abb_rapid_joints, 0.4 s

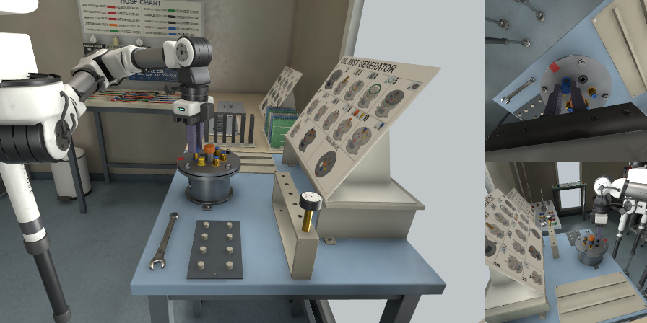R joints -83 103 67 132 66 98 -15, 555 81 987, 0 0 -100, 61 80 0, 17. Torso joints 575. Camera 485 -579 1237, 26 88 -40, 96 -27 5
MoveAbsJ [-83.2,102.5,67.5,131.5,65.6,98.1,-15.2], vmax, fine, tool0;
g_MoveTo 17.1;
Set_torso [575.5];

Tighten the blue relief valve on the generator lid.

MoveAbsJ [-82.8,101.7,67.1,131.7,66.1,98.8,37.3], vmax, fine, tool0;
g_MoveTo 0.2;
